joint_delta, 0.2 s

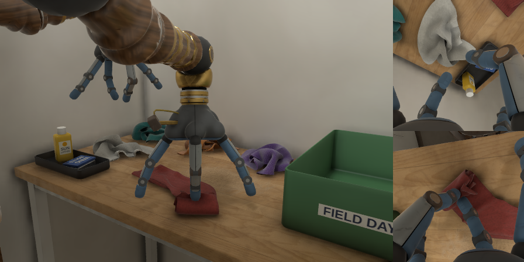R joints 7 -12 -22 94 -9 -94 -18, 367 -146 48, -18 -12 -98, 82 53 -21, 0, tips 0 -9 181, 115 0 177, 0 9 179, -117 0 177. L joints -48 3 48 103 -2 -104 74, 549 231 199, 0 0 -100, -26 -97 -1, 41, tips 0 30 179, 146 0 158, 0 -30 179, -144 0 160. Torso joints 689. Base. Camera -181 -481 339, 83 50 -25, 52 -86 0

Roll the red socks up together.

R498526487466504480518500t500528480i500500499m500466475r500500500 L500500500500500500500499t500500500i500500500m500500500r497500497 B500500500
